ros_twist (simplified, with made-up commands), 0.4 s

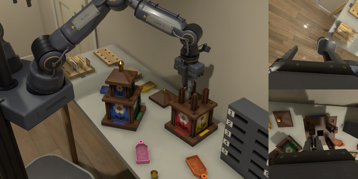R 320 -674 191, 0 0 -100, -24 -97 0, 16. L 401 382 334, 0 0 -100, 0 -100 0, 110. Base. Camera -635 -1119 885, 67 49 -56, 57 -82 -4

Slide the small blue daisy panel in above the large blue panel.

right_twist: {linear: {x: 0.008, y: 0.073, z: 0.115}, angular: {x: 0.00, y: 0.00, z: 0.15}}
right_gripper: {position: 0.026}
left_twist: {linear: {x: 0.000, y: -0.001, z: 0.000}, angular: {x: 0.00, y: 0.00, z: 0.00}}
left_gripper: {position: 0.110}
cmd_vel: {linear: {x: 0.000, y: 0.000}, angular: {z: 0.000}}
